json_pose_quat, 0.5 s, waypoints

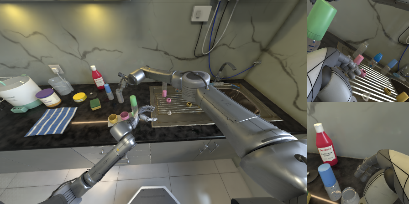R 766 232 1002, -4 63 -77, 100 7 0, 64, tips 12 11 134, 26 91 135, 7 91 135, -11 44 71. L 551 -15 956, 19 -93 -30, -98 -20 0, 67, tips 12 -9 134, 25 -92 136, 7 -92 135, -12 -93 132. Camera 138 -1 1466, 71 -2 -70, -3 -100 0
{"right": {"position": [0.766, 0.232, 1.002], "rotation": [0.245, -0.642, -0.688, -0.232], "gripper": 0.064, "thumb": [0.012, 0.011, 0.134], "index": [0.026, 0.091, 0.135], "middle": [0.007, 0.091, 0.135], "ring": [-0.011, 0.044, 0.071]}, "left": {"position": [0.551, -0.015, 0.956], "rotation": [0.374, 0.626, -0.508, 0.458], "gripper": 0.067, "thumb": [0.012, -0.009, 0.134], "index": [0.025, -0.092, 0.136], "middle": [0.007, -0.092, 0.135], "ring": [-0.012, -0.093, 0.132]}}

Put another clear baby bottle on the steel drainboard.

{"right": {"position": [0.764, 0.242, 0.978], "rotation": [0.245, -0.642, -0.689, -0.231], "gripper": 0.050, "thumb": [0.014, 0.020, 0.134], "index": [0.026, 0.082, 0.135], "middle": [0.007, 0.082, 0.135], "ring": [-0.011, 0.044, 0.070]}, "left": {"position": [0.550, -0.014, 0.956], "thumb": [0.012, -0.008, 0.134]}}
